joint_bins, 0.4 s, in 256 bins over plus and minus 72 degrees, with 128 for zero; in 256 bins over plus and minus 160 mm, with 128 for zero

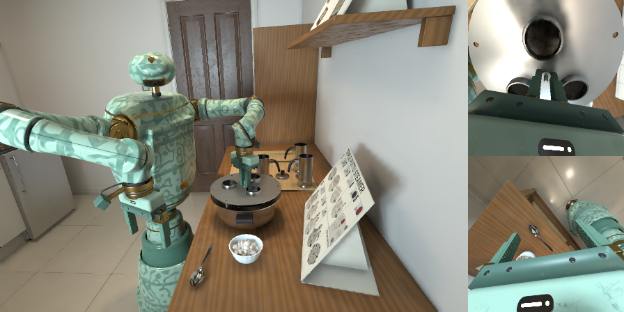R joints 1 111 -4 122 -101 82 -78, 364 -421 1002, 1 0 -100, -99 10 0, 110. L joints 102 13 -99 95 -116 97 -64, 445 1 964, -1 -1 -100, 90 -44 -1, 18. Torso joints 317. Base. Camera 807 -801 1388, -42 84 -33, 90 43 -6

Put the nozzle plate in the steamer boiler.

128 128 128 128 128 128 128 255 127 128 127 128 127 127 129 0 128 128 128 128
